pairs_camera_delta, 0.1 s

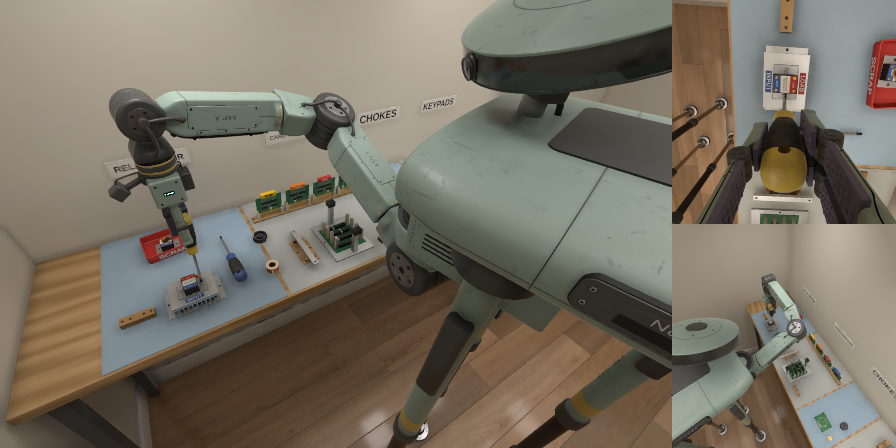R -319 16 646, -2 77 64, -56 -54 63, 30. Base. Camera 637, 3 -77 -64

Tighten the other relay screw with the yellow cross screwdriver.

position x=-1 y=+1 z=+0 rotation rx=-0.8 ry=+21.1 rz=+18.4 grip=-30 | base forward=+0 left=+0 turn_left=+0.0
